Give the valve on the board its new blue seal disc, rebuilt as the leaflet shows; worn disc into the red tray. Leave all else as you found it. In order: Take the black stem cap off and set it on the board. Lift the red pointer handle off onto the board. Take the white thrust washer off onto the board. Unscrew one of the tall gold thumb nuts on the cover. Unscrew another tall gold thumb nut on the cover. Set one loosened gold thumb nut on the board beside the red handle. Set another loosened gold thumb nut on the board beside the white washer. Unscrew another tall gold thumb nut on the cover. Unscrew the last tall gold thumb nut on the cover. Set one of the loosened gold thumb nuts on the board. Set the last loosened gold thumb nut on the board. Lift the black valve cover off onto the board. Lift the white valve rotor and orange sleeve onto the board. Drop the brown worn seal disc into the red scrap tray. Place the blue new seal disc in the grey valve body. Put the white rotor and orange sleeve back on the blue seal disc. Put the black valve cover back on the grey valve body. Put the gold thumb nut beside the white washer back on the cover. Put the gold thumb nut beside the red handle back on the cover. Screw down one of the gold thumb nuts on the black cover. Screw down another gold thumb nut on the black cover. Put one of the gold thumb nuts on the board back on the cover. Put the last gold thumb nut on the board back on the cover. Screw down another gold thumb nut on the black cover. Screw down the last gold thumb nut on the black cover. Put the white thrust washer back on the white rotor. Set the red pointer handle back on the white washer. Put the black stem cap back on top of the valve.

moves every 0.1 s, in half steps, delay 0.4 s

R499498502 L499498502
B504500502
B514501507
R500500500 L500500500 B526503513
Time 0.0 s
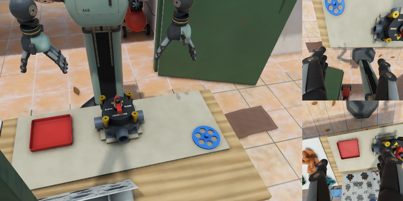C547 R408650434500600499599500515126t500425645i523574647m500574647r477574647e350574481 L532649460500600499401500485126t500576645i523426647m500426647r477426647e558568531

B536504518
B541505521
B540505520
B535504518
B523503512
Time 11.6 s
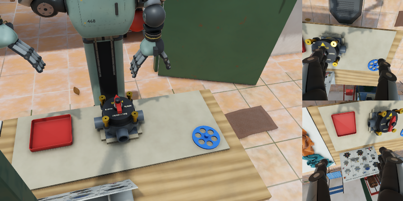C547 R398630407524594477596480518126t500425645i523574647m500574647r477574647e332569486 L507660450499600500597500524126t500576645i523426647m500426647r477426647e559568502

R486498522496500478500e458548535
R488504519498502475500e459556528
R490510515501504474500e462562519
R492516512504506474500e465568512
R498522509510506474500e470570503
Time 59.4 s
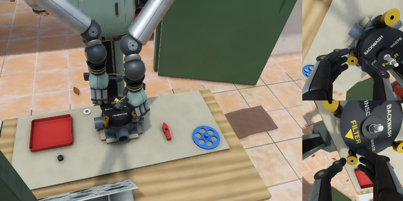C547 R457691437500600501488500401036t500472645i523522646m500526647r477523646e399570447 L492690416500600500419500558022t500519644i523485645m500479646r477485645e530581472

R503498503498618499500 L505498504500382500500t500489496i500499501m500511497r500499501
R500498503499618502500 L503500505500382500500t500490497i500498501r500498501
R500498503499614502500e495520488 L503500505500384500500t500492497i500497501m500510497r500497501e507524492
R502500504499614502500 L500500506500386500500t500493498i500497501m500510498r500497501
R502498504499618502500 L500500506500384500500t500494498i500497501m500508498r500497501
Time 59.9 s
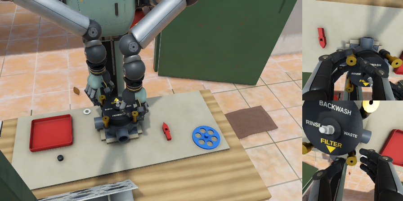C547 R457691437500600501411500454037t500472645i523526647m500527647r477526647e394577442 L492690416499600499406499467021t500517644i523490643m500478646r477490643e536589470

R500498503499620502500e494522489 L499500507500382500500m500509498e504520493
R499498502497620500500 L499500504501380498500t500494498m500508498e495506496
R500500503497618500500 L498500506500382500500t500495499r500499501e493502496
R500500503500618500500 L498500506500382500500e491496498
R500498503500620500500e497516492 L499500504500380500500t500494498m500507498
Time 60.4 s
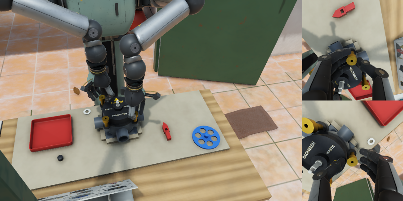C547 R457691437500600500426500567037t500472645i523526647m500527647r477526647e391584438 L492690416500600499498499400022t500518644i523487645m500479647r477487645e541596468

R499498502499620502500e501510496 L497500503500380500500t500494498i500499501e493502496
R500498503499620502500 L497500503500380500500t500495498m500506498r500499500e494502498
R500498503499618502500 L497500503500384500500t500496499i500499501e493502496
R499498502498620499500 L496500502500382500500i500499500e494500498
R499500502498618499500 L497500500498380499500e494500498
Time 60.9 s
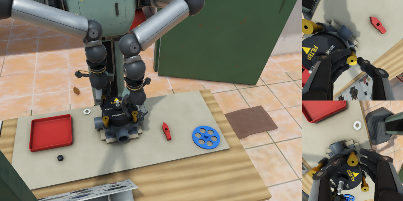C547 R457691437500600500517500599037t500472645i523526647m500527647r477526647e390588436 L492690416501600499583499444022t500519645i523486645m500480647r477485646e540596468

R499500502500618500500e501510496 L497500500498382499500e497504497
R500498500499618502500 L499500502499382502500e498502499
R500498503499620502500e506492502 L499500502499380502500t500494498e500506497
R500500503500618500500e503492503 L499500502498382499500t500493498i500501500r500501500e497506497
R499498502500608500500 L499500502498394499500
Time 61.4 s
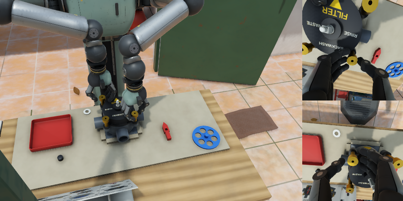C547 R457691437500600500598500518037t500472645i523526647m500527647r477526647e389592434 L492690416501600500580499560022t500520645i523485646m500480646r477485646e539596468

R499498502500584500500 L498500499500416500500m500506499e501514496
R499498502499552502500 L498500499500446500500m500507498
R499500502499524502500 L500500500t500494498
Lt500495499m500505499r500499500
Li500499500
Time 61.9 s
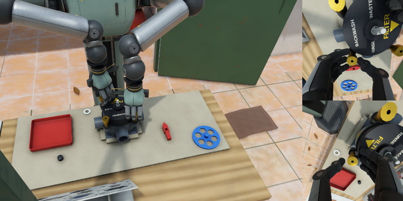C547 R457691437500600500564501423037t500472645i523526647m500527647r477526647e389593434 L492690416500600501490499599022t500519645i523485646m500480646r477485646e540597468

Rt500501500i500499500m500499500r500499500 Lt500496499
Rt500504500i500496500m500496500r500496500 Lt500498499m500502499
R502498501t500505500i500495500m500494500r500495500 L500500500500500500500t500500499i500501500m500500499r500501500
Rt500505500i500495500r500495500 Lt500501500i500500499m500499500r500500499
R500498503500498500500t500505500i500495500m500494500r500495500 Li500499500r500499500
Rt500505500i500496500r500496500 Li500498500m500498500r500498500
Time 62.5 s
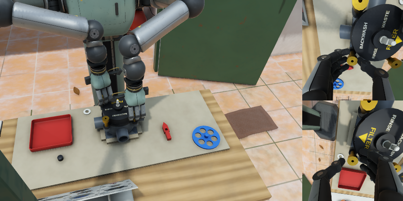C547 R457691437499600500551501414036t500472645i523526647m500526647r477526647e389593434 L492690416500600501473499596022t500520645i523485646m500480646r477485646e540598468

Rt500510497i500495499m500495499r500495499 Lt500501500i500497501m500498500r500497501
R500498503498484499500t500519492i500491497m500489496r500491497 L500498503499518502500t500505499i500494500m500495500r500494500
R499498502501458498500t500523490i500489496m500486495r500489496 L500498503499544502500t500508500i500491501m500494501r500491501
R500498500501426498500t500517492i500494497m500488495r500494497e503486505 L500498503500574500500
R501498498500400500500t500514494i500497499m500486495r500497499 L499498502500600500500t500504500i500495501m500498500r500495501
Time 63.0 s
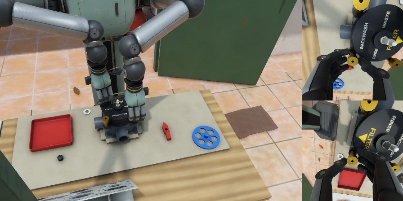C547 R457691437499600500551501414024t500479645i523518647m500520647r477518647e389593434 L492691416500600501473499596026t500522645i523483645m500478646r477484645e540598467

R503498500500384500500t500510496i500501501m500489497r500501501 L502498501500614500500t500501500e483472504
R503498500501378498500t500508498i500502502m500489498r500502502 L502500501500620500500i500498500m500501500r500498500
R502498501501380498500t500507498i500503502m500490498r500503502e509478511 L500498503500618500500
R502498501500382500500t500506498m500491498 L500498503500618500500
R500498503500380500500t500505499i500503501m500492498r500503501 L500498503499620502500e481470507
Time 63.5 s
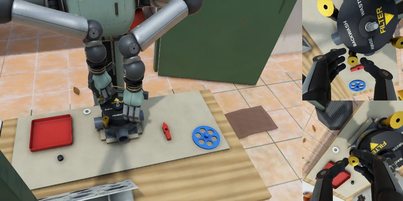C547 R456691437499600500596500470021t500482644i523510643m500521647r477510643e390590435 L492690416500600501545499589038t500529645i523475646m500473647r477475647e538593468

R500498503502382501500t500503499m500493498 L500498503502616501500
R500498503502378501500t500501500i500503501r500503501e512478511 L500498503500620500500
R500500503501382498500i500503501m500494499r500503501 L500498503500618500500
R500498503501382498500t500501500m500495499e509480511 L500498503500618500500e473474506
R499498502500380500500t500501500i500502500r500502500 L499498502502620501500
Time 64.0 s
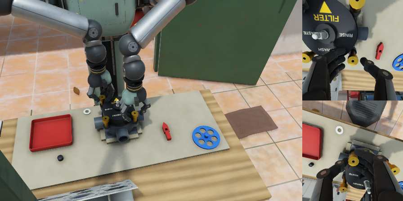C547 R457691437500600500576500565022t500481645i523513645m500521647r477513645e390585437 L492691416501600500600499510037t500529645i523473646m500474647r477474646e535587470

R499500502500382500500t500501500e514480512 L500498503500616500500
R500500503501384498500m500496499 L502498501499614502500
R499498502501386498500e512480513 L502498501500614500500e485490502
R499498502500388500500t500502499m500495498 L499498502500612500500e496502499
R500498503500384500500 L499498502500614500500e497504497
